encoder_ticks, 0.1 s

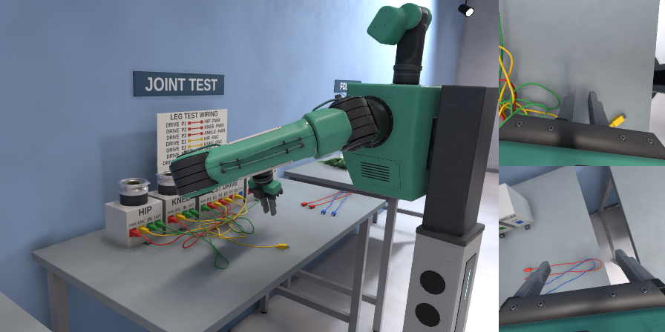R joints 113 83 -107 110 -96 75 -153, 554 -499 293, 38 0 -93, 0 -100 0, 110. L joints 60 54 -82 129 70 -67 -15, 413 138 90, 2 -36 -93, -100 -3 -1, 22. Torso joints 692. Camera -418 1121 537, 67 -71 -22, -72 -70 4
3337,2994,833,3299,960,2903,312,110,2726,2665,1111,3519,2843,1284,1877,22,692

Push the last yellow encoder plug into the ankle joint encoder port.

3337,2994,833,3299,960,2904,313,110,2725,2720,1084,3553,2920,1276,1618,22,692
